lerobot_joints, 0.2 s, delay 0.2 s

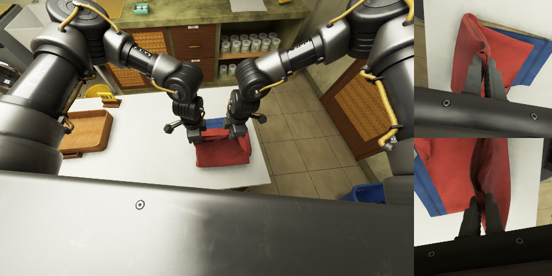R joints 101 5 -126 111 -51 -1 89, 425 -69 230, 0 5 -100, -98 -22 -1, 8. L joints 93 10 -113 117 -65 -9 117, 396 73 230, 2 -6 -100, 98 22 0, 7. Torso joints 909. Base. Head 5 62. Camera 105 5 786, 47 4 -88, 9 -100 0
{"right_j1.pos": 101.5, "right_j2.pos": 5.4, "right_j3.pos": -126.1, "right_j4.pos": 111.3, "right_j5.pos": -50.6, "right_j6.pos": -1.3, "right_j7.pos": 89.2, "right_grip.pos": 7, "left_j1.pos": 92.9, "left_j2.pos": 10.4, "left_j3.pos": -113.3, "left_j4.pos": 117.3, "left_j5.pos": -65.1, "left_j6.pos": -9.2, "left_j7.pos": 116.9, "left_grip.pos": 6, "t1.pos": 908.8, "forward.pos": 0.0, "left.pos": 0.0, "turn_left.pos": 0.0, "pan.pos": 4.9, "tilt.pos": 62.1}

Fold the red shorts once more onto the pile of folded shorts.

{"right_j1.pos": 101.9, "right_j2.pos": 5.4, "right_j3.pos": -125.8, "right_j4.pos": 112.8, "right_j5.pos": -50.9, "right_j6.pos": -2.1, "right_j7.pos": 90.5, "right_grip.pos": 4, "left_j1.pos": 93.2, "left_j2.pos": 10.1, "left_j3.pos": -113.2, "left_j4.pos": 118.9, "left_j5.pos": -65.5, "left_j6.pos": -9.8, "left_j7.pos": 118.6, "left_grip.pos": 5, "t1.pos": 908.8, "forward.pos": 65.2, "left.pos": -0.1, "turn_left.pos": -0.5, "pan.pos": 4.8, "tilt.pos": 62.0}
